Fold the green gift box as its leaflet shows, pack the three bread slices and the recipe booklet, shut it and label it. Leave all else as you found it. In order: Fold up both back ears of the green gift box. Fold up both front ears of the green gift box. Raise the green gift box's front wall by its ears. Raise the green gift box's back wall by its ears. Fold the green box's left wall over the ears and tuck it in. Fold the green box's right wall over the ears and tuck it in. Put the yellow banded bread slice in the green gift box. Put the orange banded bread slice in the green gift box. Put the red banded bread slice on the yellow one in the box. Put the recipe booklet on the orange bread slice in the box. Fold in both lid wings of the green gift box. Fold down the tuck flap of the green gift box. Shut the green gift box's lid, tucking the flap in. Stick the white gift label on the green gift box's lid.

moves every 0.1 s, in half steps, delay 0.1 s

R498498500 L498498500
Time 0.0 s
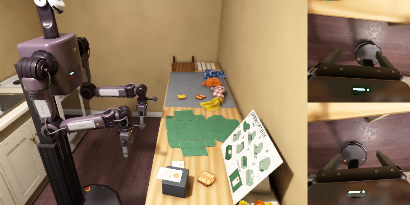C527 R454688484500600500488500401110e365644476 L470697573500600500488500401110e379644584

L500498498500500498500
L514494494502502494500
L534488488504504488500
R498500500 L556480478504506480500
L574472466504510472500
L590460454504512466500
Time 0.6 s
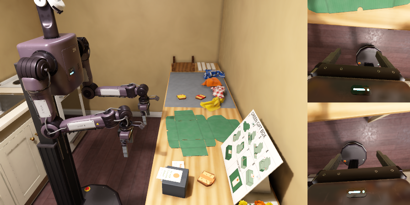C527 R454688484500600500488500401110e365644476 L477694570509600502485503401110e383644586

L600452442502516460500e560488532
L602446428500520456500e568484540
L596444418494522456500e572478542
L584448412490526460500e574470542
L566456412488530466500e576460546
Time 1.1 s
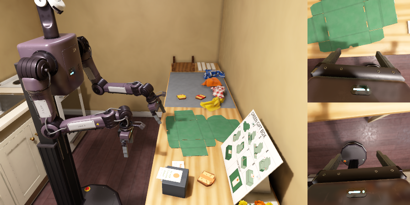C527 R454688484500600500488500401110e365644476 L504682553545589499473512405110e400640595

L544472420486532474500e576452550
L522492440484532486500e572442554
L502508466484528500500e570434554
L488510488486524512500e566430548
L478502498490518520500e562426538
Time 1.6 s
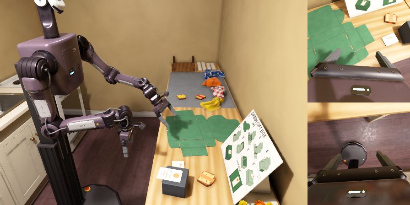C527 R454688484500600500488500401110e365644476 L515677534557578474450508414110e419626609

L470494512494512524500e558424532
L466494534500504530500e550424528
L464498558504496534500e542424524
L464498576508490536500e534424524
L462498592510482536500e526430522
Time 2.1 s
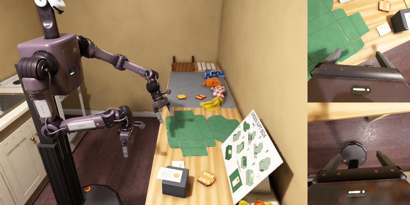C527 R454688484500600500488500401110e365644476 L508677541535588467444491418110e433606619

L464492600512476536500e518434520
L464488602514474534500e514442516
L466484596514472530500e510448514
L468482586514472526500e506454512
L470480572512474520500e504462510
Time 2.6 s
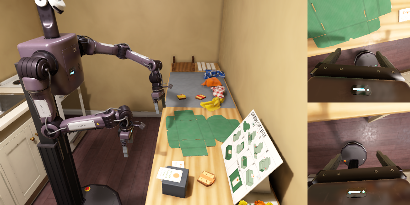C527 R454688484500600500488500401110e365644476 L499675568511598482467487406110e437588626

L474482558510478516500e504472506
L480484544508482514500e502482502
L486490526504488508500e506486498
L492496510502494504500e502492498
hold
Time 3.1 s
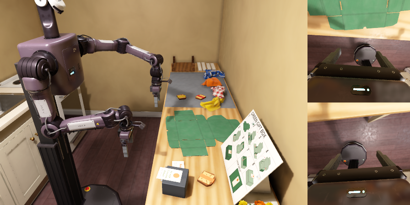C527 R454688484500600500488500401110e365644476 L494671583499600491488491401110e436581630

hold
L498498498
hold
R500498500
R508496504500498496500
R522490514500498490500
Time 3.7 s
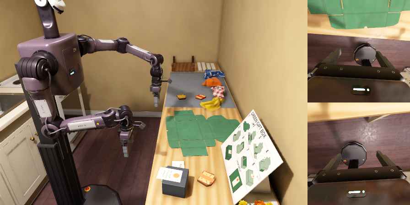C527 R455688484500600500488500401110e365644476 L494671583499600491488491401110e436581629

R540482526500496486500
R558472540500494480500
R570464552500492474500
R578458564500490470500
R582450578502488466500
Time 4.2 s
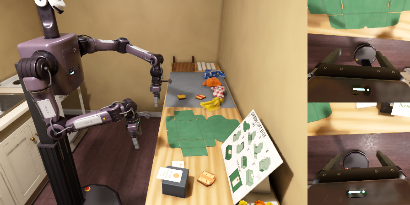C527 R470681495518598500494501400110e372643473 L494671583499600491488491401110e436581629

R582442590504486464500e572484484
R576440598506482464500e578478480
R566442604508480466500e578474478
R552448606508478468500e580468474 L496498498
R540458602510476472500e580460472
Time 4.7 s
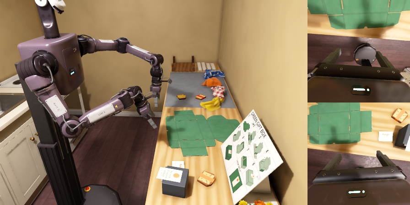C527 R491666522548587509511504401110e391639467 L494671583499600491488491401110e436580629

R526472590508474478500e580452470
R514488574506476484500e578444470
R508506550504478492500e574438470
R504520524502480498500e570432470
R498530498500484506500e564428468
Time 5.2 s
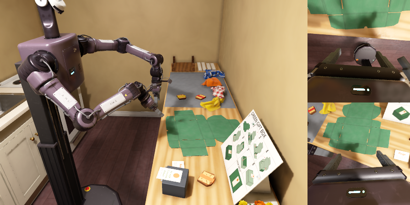C527 R497663542558578524533505406110e412625459 L494671583499600491488491401110e436580629

R490534478502488516500e558422468
R480530460504494526500e548420470
R472528440504502534500e540420470
R468526420500510538500e534422472
R468518404494518540500e528424476
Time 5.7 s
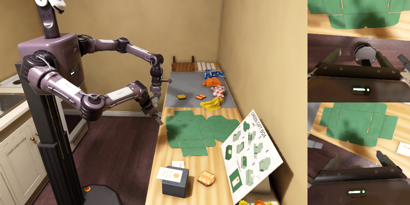C527 R493672532539588528535515407110e426604449 L494671583499600491488491401110e436580630

R468508394492524540500e520430478
R470500394490528538500e514438482
R472494400490530534500e512444488
R476488410490528528500e508452490
R478486424490526522500e506462494
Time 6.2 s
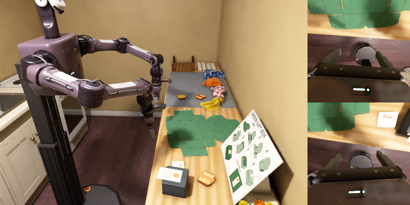C527 R486674504512598515505515401110e430586441 L494671583499600491488491401110e436580630

R482486440492522518500e504472498
R486488458494516514500e504478502
R490494476496510508500e502490504
Re502500506
R496498498
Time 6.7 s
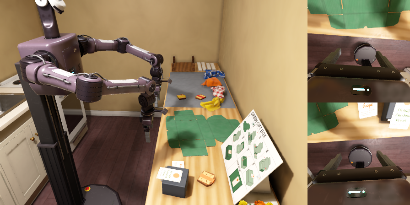C527 R483671492501600509488509401110e430578438 L494671583499600491488491401110e436580630

hold
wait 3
R496500498
R494498496
hold
R496498498
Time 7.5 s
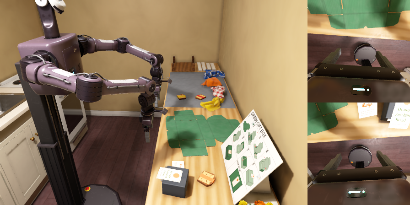C527 R483671492501600508488508401110e430578438 L494671583499600491488491401110e436580630

hold
hold
B501500500
B504501501
B510502502
B515504503
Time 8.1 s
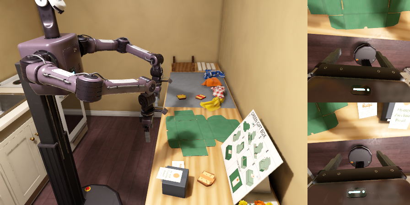C527 R483671492501600508488509401110e431578438 L494671584499600491489491401110e437580630

B520505505
B525507506
B530508507
B533508507
B536509508
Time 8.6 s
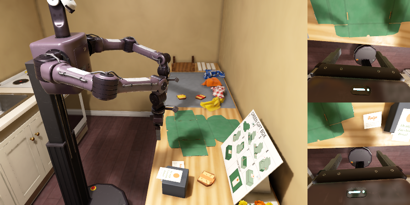C527 R498671497501600508490508401110e445579442 L507671588499600491491491401110e447580633

B539510509
B542511509
B544511509
B545511510
B545511510
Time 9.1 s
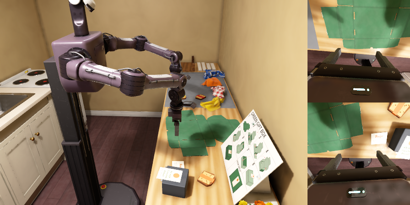C527 R522671505500600508494508401110e471578448 L529671597499600491494491401110e466580639

B545511510
B544511510
B543511510
B541511509
B539510509
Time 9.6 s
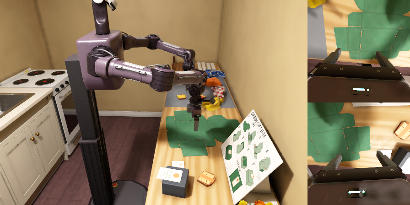C527 R548671515500600508498508400110e499578456 L551671607500600491498491400110e487580647

B536509508
B532508507
B528507506
B523506505
B518504504
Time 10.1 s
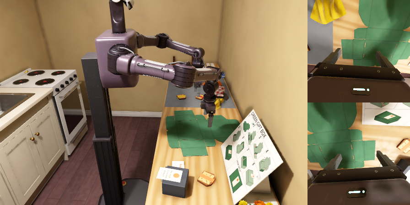C527 R567671523500600508500508400110e521578463 L567671615500600491501491400110e503580654

B514503503
B509502502
hold
hold
hold
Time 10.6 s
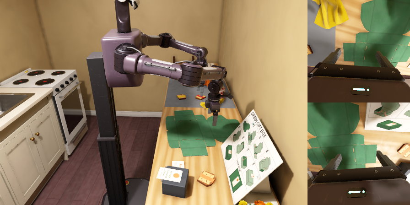C527 R573671526500600508501508400110e528578465 L572671617500600491502491400110e508580656

hold
hold
hold
hold
hold
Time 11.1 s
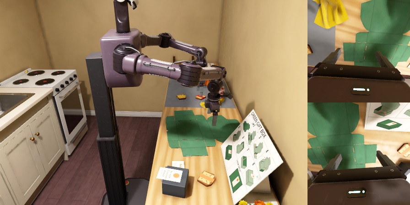C527 R573671526500600508501508400110e528578465 L572671617500600491501491400110e509580656

hold
hold
R496502498 L496502498
R498516498e502518508 L498516498e508518492
R498534498e502534508 L498532498e508534492
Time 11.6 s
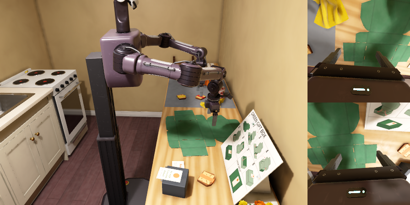C527 R572671526500600508501508400110e528579465 L572672617500600491501491400110e509581656

R498546498e502544508 L498544498e506544492
R500542498e502542508 L500542498e506542492
R498536498e502538506 L498536498e506538494
R496536498e502540506 L496536498e506540494
R496534498e502540506 L496534498e506540494
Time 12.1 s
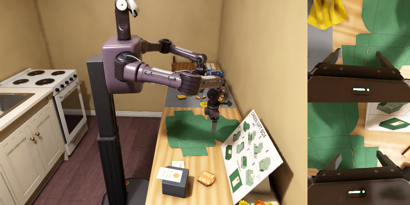C527 R573683526500600508501508400110e528589466 L572684617500600491501491400110e509591655

R498526498e502534504 L496526498e506536496
R498512498e502522504 Le506522496
hold
L498496498
hold
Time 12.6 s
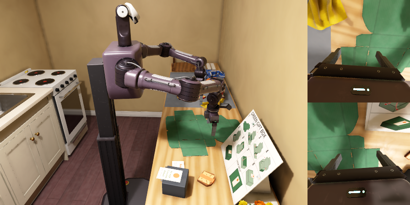C527 R573688526500600508501508400110e528596465 L572688617500600491501491400110e509598656

hold
R500520496500500500483 L500522496500500500483
R502542494500500500465 L500542494500500500465
R502552494 L502550494
R502550494500500500460 L502548494500500500460
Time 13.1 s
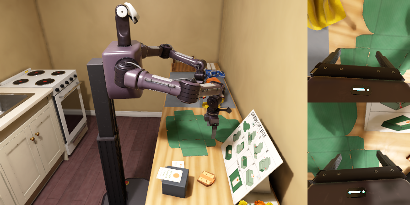C527 R573694525500600508501508400110e528598466 L572694617500600491502491400110e509600654

R500548494502500500460 L500548494500500498460
R500548494502500498460 L500548494502500498460
R500548492500500498460 L500546496502502500461
R502548492500500500468 L500546494
R500550494e502522528 L500550496
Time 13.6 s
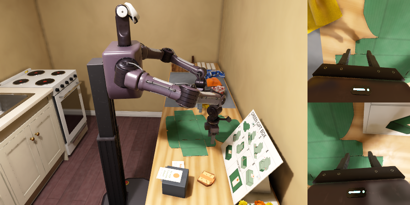C527 R574708523500600509501509400050e527605469 L573708616500600492501492400043e512606650

R498548498 L498548498
R498536500 L496536498
R498522500 L498522500
R496512500 L498512498
L498514498
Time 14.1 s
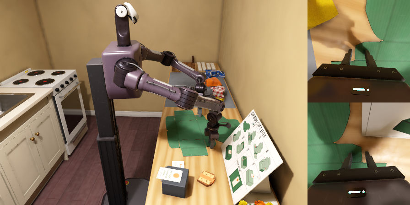C527 R574717523500600509501509400040e527610474 L573717615500600492501492400040e513611645

hold
hold
R496508510 L494508490496498500500
R494504520502498500500 L492506482
R494504528506498500500 L492504476
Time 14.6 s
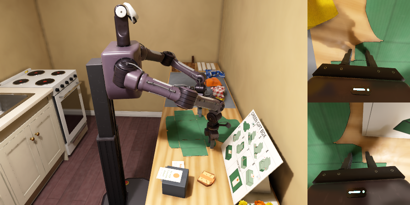C527 R574717523500600507501507400041e527610475 L573717615501600493502493400042e513611645

R494502532 L492504468492500500500e504500494
R494502530510500500500 L492502470490500500500
R494500522 L494500476
R494494522 L494494476
R494486522510498500500 L494486476490502500500
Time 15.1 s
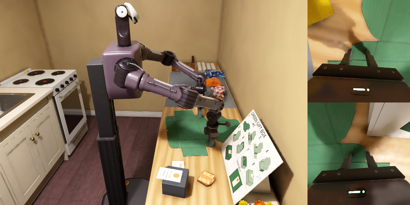C527 R574717526500600508501508400043e527610476 L573717613500600492502492400043e514611645

R494474524512498500507 L496474474488502500507
R494462528514500500500 L496464470488502500500
R494456534514500500500 L496458464486502500500
R494454542516498500500 L498456456484502500500
R494454554518498500500 L500454444482502500500
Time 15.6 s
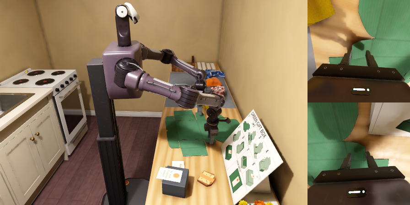C527 R574709528500599512501512401043e527608472 L572709611500599488502488401044e512608648

R494458564520498500500e506490506 L500458432482502500500
R494472578524498502500e502496510 L500472418476502500500
R494488584530500502500 L500490414470502500500
R494510582534500502500 L498512414466502500500
R494530570534498502500 L498532426464502500500
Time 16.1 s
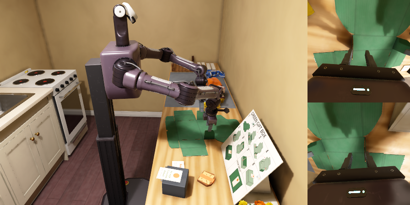C527 R574697545500596529502529404039e528604473 L573697595501596471502471404039e512606649

R496546556534500502500 L498548442464502500500
R496548548534500502500 L500546450466500498500
R494534538526500500500 L496534460476500498500
R490536522514500498500 L490534474486500498500
R492528510506500498500 L492528484
